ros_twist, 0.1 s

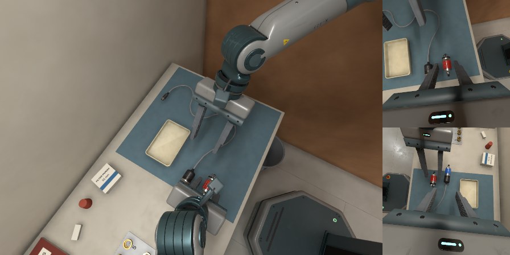R 677 -26 149, 3 45 -89, 100 -7 0, 62. L 615 66 55, -1 -46 -89, -100 3 0, 49. Camera 616 140 650, 21 -34 -92, -87 -50 -2

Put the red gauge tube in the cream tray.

right_twist: {linear: {x: 0.000, y: 0.001, z: 0.000}, angular: {x: 0.00, y: 0.00, z: 0.00}}
right_gripper: {position: 0.062}
left_twist: {linear: {x: -0.003, y: -0.015, z: -0.074}, angular: {x: 0.00, y: 0.01, z: 0.05}}
left_gripper: {position: 0.042}
